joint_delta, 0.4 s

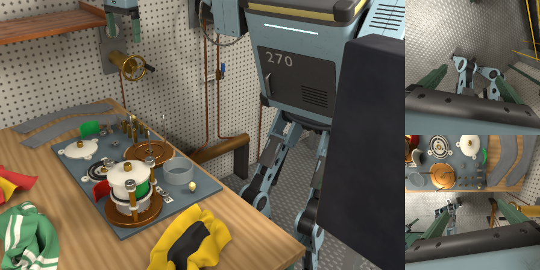R joints 13 117 19 106 118 -91 23, 394 -450 1152, 0 0 -100, 0 -100 0, 110. L joints -25 8 3 137 -156 84 -155, 153 221 709, 8 -29 -95, 37 -88 30, 110. Torso joints 448. Base. Camera 1132 529 1487, -64 -57 -51, -65 76 -3

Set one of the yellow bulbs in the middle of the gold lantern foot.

R501499499500499500499500 L500500499500499500500500 B554537476
